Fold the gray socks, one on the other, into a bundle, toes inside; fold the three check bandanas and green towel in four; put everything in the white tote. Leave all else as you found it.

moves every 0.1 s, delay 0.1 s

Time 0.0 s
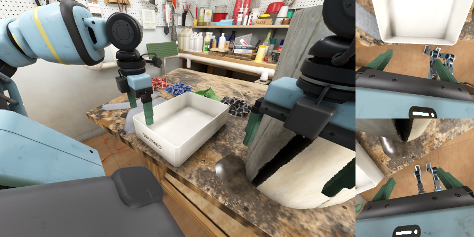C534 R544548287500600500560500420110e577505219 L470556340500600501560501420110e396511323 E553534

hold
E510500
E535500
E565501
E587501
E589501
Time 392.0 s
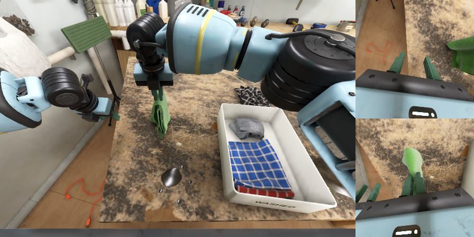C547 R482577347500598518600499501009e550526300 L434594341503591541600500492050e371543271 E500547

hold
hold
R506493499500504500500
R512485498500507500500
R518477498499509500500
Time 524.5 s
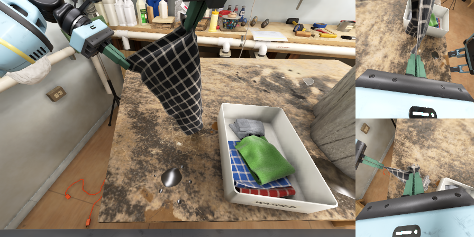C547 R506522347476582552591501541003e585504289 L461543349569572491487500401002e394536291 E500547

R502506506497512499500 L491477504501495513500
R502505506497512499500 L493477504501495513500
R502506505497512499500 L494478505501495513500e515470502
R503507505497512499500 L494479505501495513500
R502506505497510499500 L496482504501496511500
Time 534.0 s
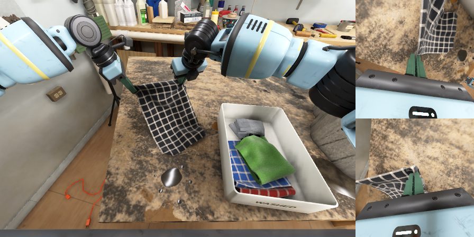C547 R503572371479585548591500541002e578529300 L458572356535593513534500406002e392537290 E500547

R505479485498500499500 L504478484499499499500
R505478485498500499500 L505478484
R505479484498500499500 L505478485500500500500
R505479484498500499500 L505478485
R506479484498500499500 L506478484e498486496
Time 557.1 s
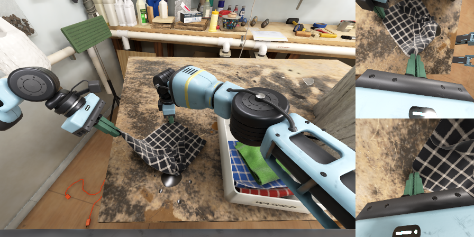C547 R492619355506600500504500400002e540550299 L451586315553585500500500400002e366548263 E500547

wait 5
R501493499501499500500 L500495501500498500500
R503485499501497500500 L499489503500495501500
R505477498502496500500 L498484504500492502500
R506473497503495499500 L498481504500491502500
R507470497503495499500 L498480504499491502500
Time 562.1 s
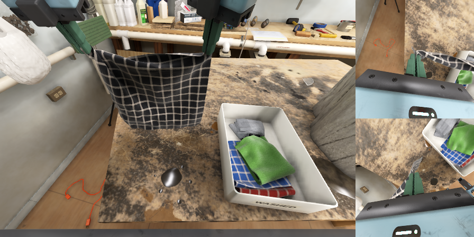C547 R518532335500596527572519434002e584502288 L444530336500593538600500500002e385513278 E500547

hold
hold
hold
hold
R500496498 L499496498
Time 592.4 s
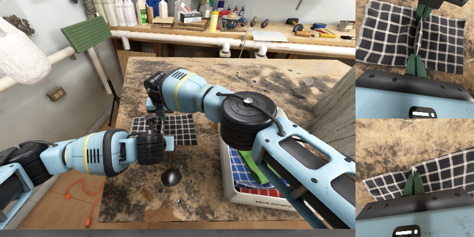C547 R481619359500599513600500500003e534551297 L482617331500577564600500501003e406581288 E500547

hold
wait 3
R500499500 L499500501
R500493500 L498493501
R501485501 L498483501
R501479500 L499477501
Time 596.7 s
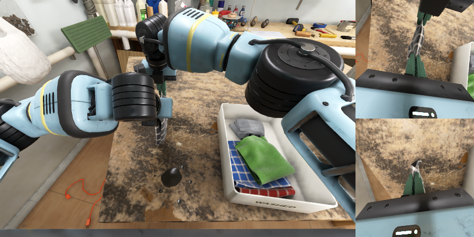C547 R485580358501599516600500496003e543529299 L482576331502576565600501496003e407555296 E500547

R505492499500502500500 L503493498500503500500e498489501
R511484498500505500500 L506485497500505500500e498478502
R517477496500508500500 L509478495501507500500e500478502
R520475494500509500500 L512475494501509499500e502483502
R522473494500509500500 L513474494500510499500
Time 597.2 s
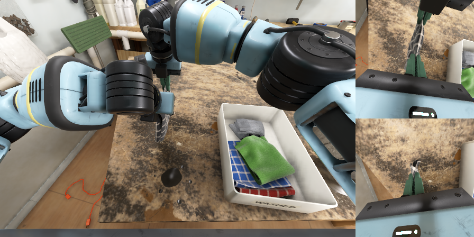C547 R491571356503599516599500486003e549523299 L486568329509575565599500486003e407547297 E500547

R523474494499510500500 L514475495500510500500
R523475494499510500500 L514475496501510500500
R523478494500510500500 L514478496501510500500
R523480493500509500500 L514481497501509499500
R524483493499509500500 L515483497500509499500
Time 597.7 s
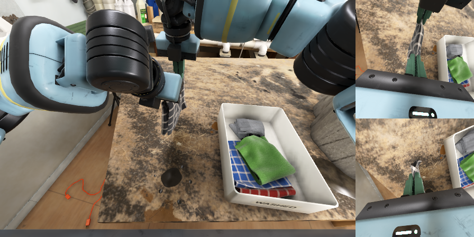C547 R503558353505599515595500468003e561515298 L494555326521575563595500468003e410540298 E500547

R525486494500510500500 L515485498500510500500
R525488494500510500500 L516488498501510500500
R525491493500511500500 L516492499501511499500
R526493493499512500500 L516493499500512499500
R526495493499513500500 L516495500500513500500
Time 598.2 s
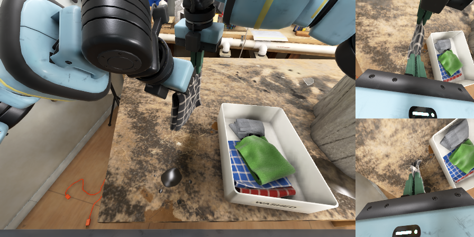C547 R517552349508599513587500450003e573511295 L502549325534574558586500450003e413539299 E500547

R527496492500514500500 L517496500501514500500
R528497492500514500500e525493491 L518496501500514499500
R529496492500514500500 L518496502500514499500
R529496491499514500500 L518496502500514500500
R529497491499515500500 L519497502500514500500
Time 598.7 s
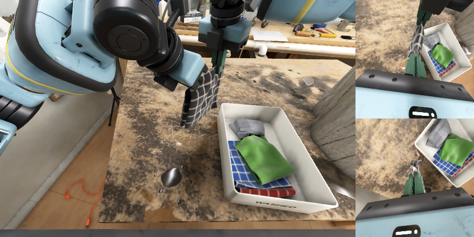C547 R532550345511599511571500429003e586509291 L512547326548574547570500429003e416540300 E500547

R529498492500515500500 L519498503500515500500
R530498492500514500500 L520498503500515500500e510500502
R530499492500514500500 L520498503501514500500
R530499492500514500500 L521499503501514499500
R530500492499513499500 L522501503500513499500
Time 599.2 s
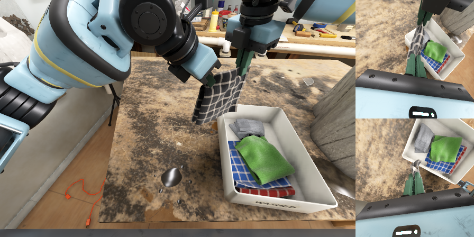C547 R548549340513599508549501413003e599509286 L523546327559574533549500413003e422541302 E500547

R531500493499512499500 L524500503500512499500
R534501493500511500500 L528500504500511500500
R537501493500511500500 L531500505500510500500
R538501492500511500500 L534500505501510499500
R538501493500510500500e522502483 L534501505501510499500
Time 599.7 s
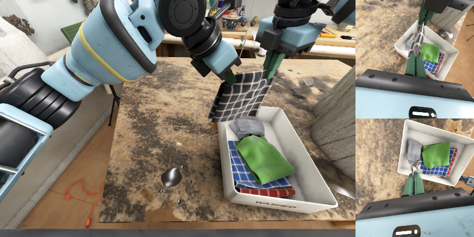C547 R567549336515599504530500405003e611512279 L538547330565574520529500404003e436542303 E500547

R536501494500510500500 L533502505500510499500
R534502494500510500500 L532502506500510499500
R531503494500510499500 L529502506501510499500
R527504495500510499500 L526503506501509499500
R520504496500510500500 L520504506501509499500
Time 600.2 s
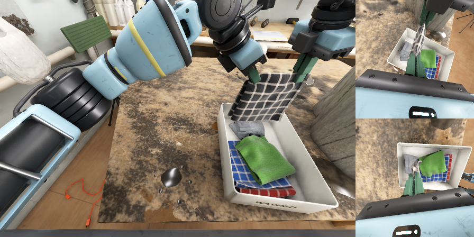C547 R583550333516599502513500401003e619513272 L553547332568573509512500401003e450541301 E500547

R515506497500510500500 L515507506500509499500
R510516499500509500500 L510516506500509499500
R507524500500508500500 L507524507500508500500
R504525500500507500500 L505525506500506500500
R502520499500505500500 L503520503500505500500
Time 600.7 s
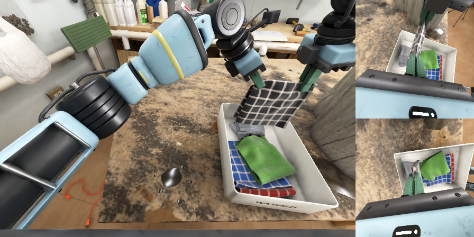C547 R590559332515599499495500400003e624518269 L561557336570572497495500400003e462545299 E500547

R500511499 L500511501
hold
hold
R500500500
hold
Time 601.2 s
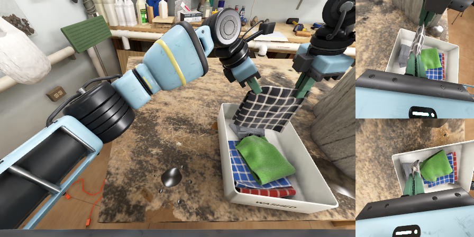C547 R590562332516599499494500400003e625519269 L561559336569572495493500400003e462546298 E500547

hold
hold
hold
hold
hold
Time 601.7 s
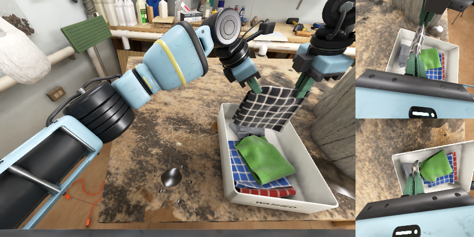C547 R590562332516599499494500400003e625519269 L561559336569572495493500400003e462546298 E500547

hold
hold
hold
hold
hold
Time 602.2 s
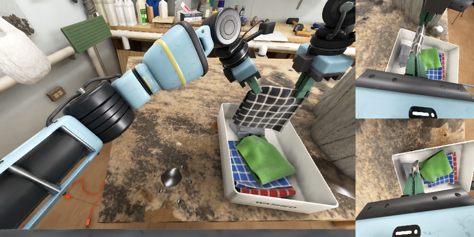C547 R590562332516599499494500400003e625519269 L561559336569572495493500400003e462546298 E500547

hold
hold
hold
hold
hold
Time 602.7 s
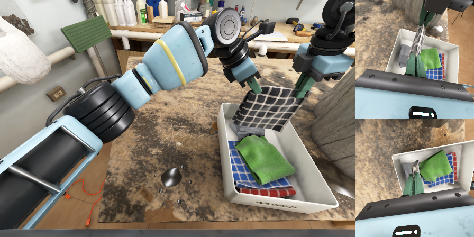C547 R590562332516599499494500400003e625519269 L561559336569572495493500400003e462546298 E500547

hold
R500504500 L500505500e498499501
R500509499 L500510500
R500514498e503502497 L500514499
R500515496 L500515497500500501500
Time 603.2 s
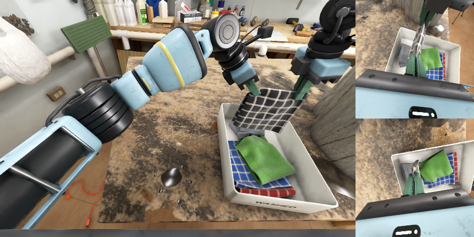C547 R590566331516599499494500400003e625520269 L561563336569572495493500400003e461548299 E500547

R500514494500501501500 L499515494500500502500
R499513491500501503500 L499514491500501502500
R498512488500501503500 L498513488500501503500
R498511486500502503500 L498510486501501504500
R498509486501502503500 L498509485501501504500
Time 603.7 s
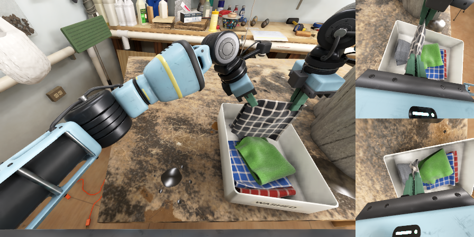C547 R589573326512599499492500400003e629524265 L560570331566575495492500400003e459552299 E500547

R498508485501501503500 L498508485501501504500
R499507484501501503500 L498507485501501504500
R499507484501501504500 L498507485501501504500
R498507485502501504500 L498507485502500504500
R498507485503501504500 L498507485502500505500
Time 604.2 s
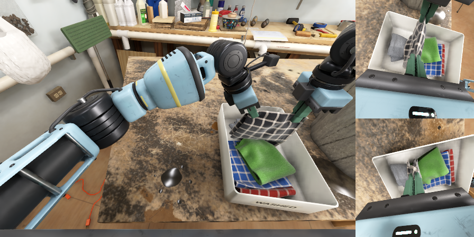C547 R588577318505600502490502401003e635528258 L559574323560580497492502400003e457553299 E500547

R499507485503501504500 L498507485502500505500
R499507485503501504500 L498507484502500504500
R499508486503501504500 L498508485503499504500e497497501
R499508487503501503500 L498509486503499504500
R499508487502500503500 L498508486502500504500
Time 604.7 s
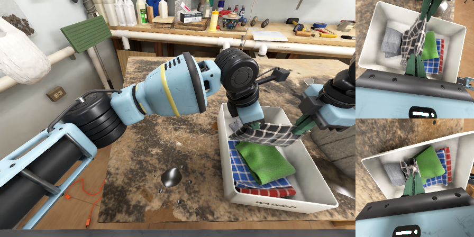C547 R587581310499600508488508401003e640532248 L558578315554584502493507401003e456553300 E500547

R499509486502500503500 L498510487502500504500
R499510487503501503500 L498511487502499504500
R500510487503501503500 L498511487502499504500
R500508490 L499509489502500504500
R500505493501500501500 L499507493502500503500
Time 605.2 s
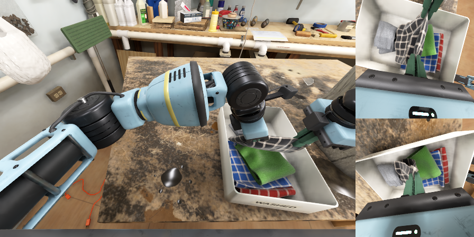C547 R587586303493599512487511402003e643537240 L558584308549587505493510401003e456554300 E500547

R500503497501500501500 L499503497
hold
hold
hold
R501502498501500500500 L499503498501500501500
R500505495502501501500 L499505494502499502500
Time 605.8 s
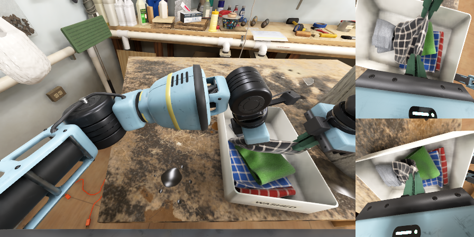C547 R586587302492599514487512402003e643537238 L558585307548588507493511401003e457554299 E500547

R500507492503501501500 L500508492503498503500
R500509491504500501500 L500510490504499503500
R500510490504500501500 L499511490504499503500
R500510491504501502500 L499511490503498503500
R500511491504501502500 L499511491504498503500
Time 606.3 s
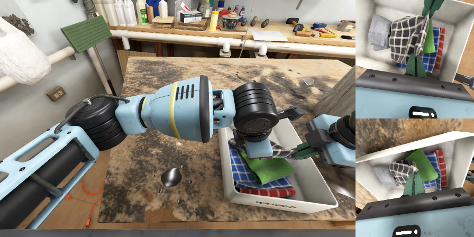C547 R586592297490597520485519403003e645541230 L558590302543589514496517402003e458554299 E500547

R500512491505501501500 L499512491504498504500
R500512492505501501500 L499512492504498504500
R500512493504501502500 L499513492504499503500
R500512493504500502500 L499513493504499503500e505499499
R500512493504500501500 L499513494504499503500e505499499
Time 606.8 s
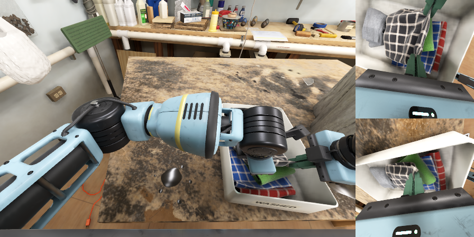C547 R585598293487595528483526405003e646544221 L557597297538590522497524403003e461555298 E500547

R501510495503501501500 L499510495503499502500e503499499
R501507497 L499508496e502501499
R501504499 L499505498e501501499
R501502500500500500500 L499502500500500501500e501501499
hold
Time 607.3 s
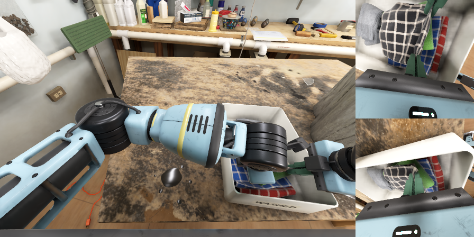C547 R585602292486594531482528406003e646546218 L557601296536590525498527404003e462555298 E500547

hold
R501500499499499500513 L499500498499500501513
R501500497498499501500 L499500496
R500499495497499501500 L499500495497501501500
R499499494496499500500 L500499494496502500500
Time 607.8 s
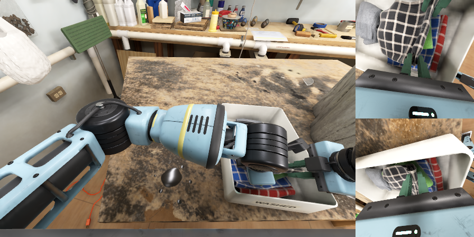C547 R585602290485594529483526405016e646546218 L557601295535590524498526403016e462556298 E500547

R499499493496499500500 L500499494496502500500
R499499494496499501500 L499499494495501501500
R499499493495499501500 L499499493495501501500
R500499493495499500500 L500499493496502500500
R499499494496499500500 L499498493496502500500
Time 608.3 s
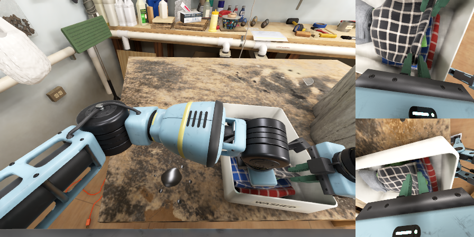C547 R585602286484597520485518403016e646545218 L556600291535592514494517402016e462557298 E500547

R499498494496499501500 L499497493496501501500
R499497494495499501500 L499497494496501501500
R499497494495500501500 L500497495496502501500
R499497495495499500500 L500496496495502500500
R500496496496499500500 L500495496495502500500
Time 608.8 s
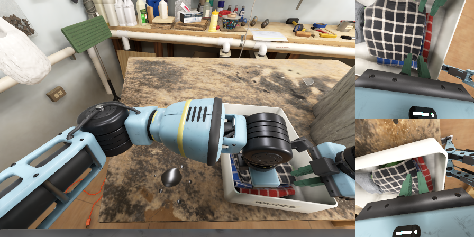C547 R584600283482598512486509401016e646545219 L556599288535594505491509401016e462557297 E500547

R500495498497499500500 L499495498
R500494498497500501500 L500495498498501501500
R500494499497500501500 L500494499497501501500
R500494499497499500500 L500494499497501500500
R499493499497499500500 L500493499498501500500
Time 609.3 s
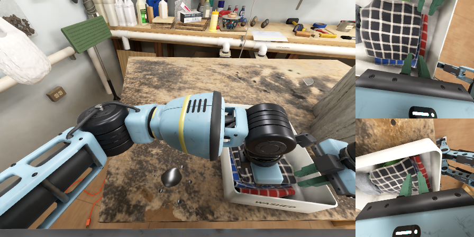C547 R584597282481598506487503401016e646544221 L556596287534594499489503401016e462557297 E500547

R499492499 L500493499498501500500
R500494499498500500500 L500493500498500500500
R501496500 L500495500498500500500
hold
R500499500
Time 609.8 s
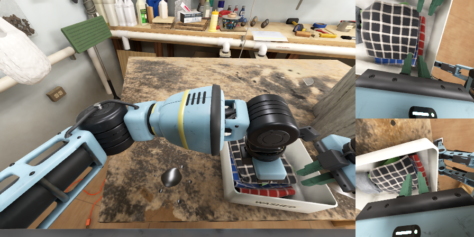C547 R584594282481598503488501401016e646544222 L556593287534594496488500401016e462556297 E500547

hold
hold
R500491500500500500540 L495491501500499500540
R501481500499499501540 L490482503500498499540
R502475500499499501540 L485477505500496498540
R502474500500499500530 L481477506500495497537
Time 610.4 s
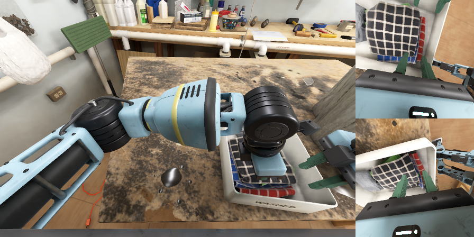C547 R585587282480598502488500401054e646543223 L552587288535593497491500400047e459554299 E500547

R502478499 L478481509500494497500
R501484499 L475487511500492498500e473495506
R501488500499500500500 L473491513500491498500e470496506
R502490500 L472492515500491497500
R502491499 L471493517500491498500
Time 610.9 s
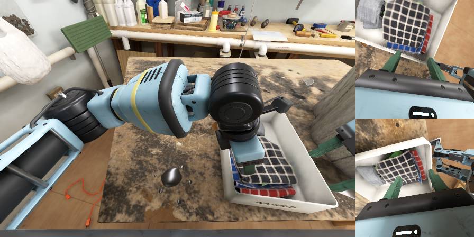C547 R586578282481598502489500401070e646542224 L539579294540591503506501400070e444551302 E500547

R501492499 L470494518500491498500
R501493499 L468495519500492498500
R501494499 L467495520500492498500
R501494499 L467496520500491498500
R502494499 L468496519500491498500
